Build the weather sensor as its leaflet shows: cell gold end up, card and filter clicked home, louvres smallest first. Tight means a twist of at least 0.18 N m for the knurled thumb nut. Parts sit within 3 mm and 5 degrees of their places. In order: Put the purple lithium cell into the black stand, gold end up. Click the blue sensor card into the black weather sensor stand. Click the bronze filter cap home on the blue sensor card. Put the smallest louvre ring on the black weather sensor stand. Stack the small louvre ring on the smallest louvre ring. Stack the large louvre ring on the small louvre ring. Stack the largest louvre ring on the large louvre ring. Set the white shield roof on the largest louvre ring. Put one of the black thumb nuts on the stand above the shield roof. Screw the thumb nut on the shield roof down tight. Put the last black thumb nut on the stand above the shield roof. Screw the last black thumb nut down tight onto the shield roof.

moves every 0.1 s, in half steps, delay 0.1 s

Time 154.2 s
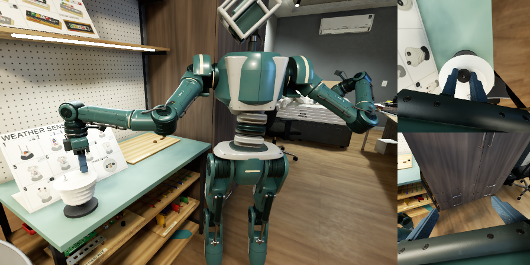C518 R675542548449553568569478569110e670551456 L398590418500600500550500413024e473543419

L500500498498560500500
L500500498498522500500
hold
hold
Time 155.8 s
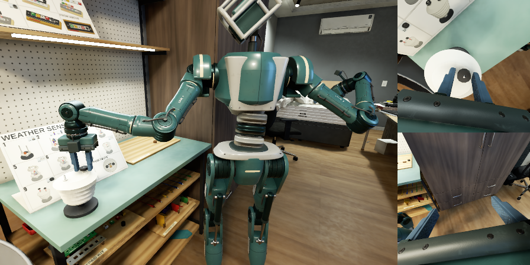C518 R675542548449553568569478569110e670551456 L398590418500600500598500522034e471550424

L500502502500398500500e496514513
L500500500500398498500
L500500500500398498500e498502502
L500500500500398500500e503494494
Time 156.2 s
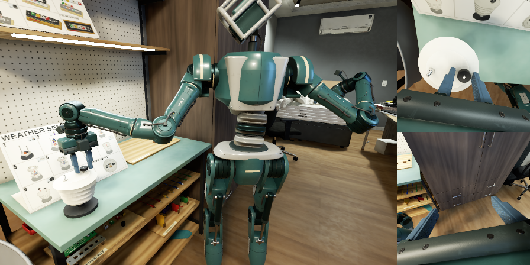C518 R675542548449553568569478569110e670551456 L398590418500600501555499584034e470554428

L500500500498396500500e503498496
L500500500498398500500e500500500
L500500500500398500500e500500500
L500500500500396500500
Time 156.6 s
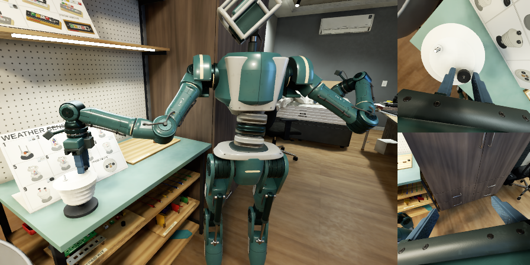C518 R675542548449553568569478569110e670551456 L398590418500600500480500598034e470554427

L500500500500396500500e500502502
L500500500500398500500e503494494
L500500500500398500500e502498498
L500500500500398500500e500500500
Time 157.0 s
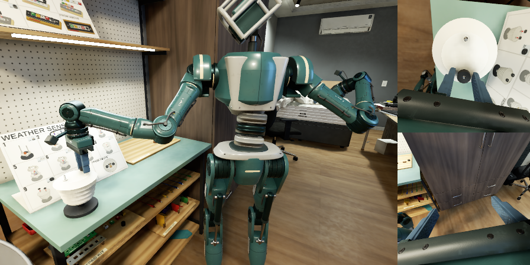C518 R675542548449553568569478569110e670551456 L398590418500600500417500555034e470554427

L500500500500398500500e498502502
L500500500500398500500e500500500
L500500500500398500500e499496496
L500500500500396500500e500498498
